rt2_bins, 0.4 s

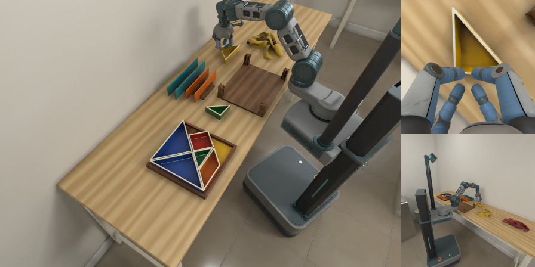R 711 122 81, 18 -18 -97, -35 91 -24, 23, tips 0 -21 158, 21 0 158, 0 21 157, -22 0 158. Base. Camera -268 990 963, 48 -36 -80, -58 -82 2

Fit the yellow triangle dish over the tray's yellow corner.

0 128 128 106 129 127 128 218 128 128 128 128 128 128 128 128 128 128 128 128 128 128 128
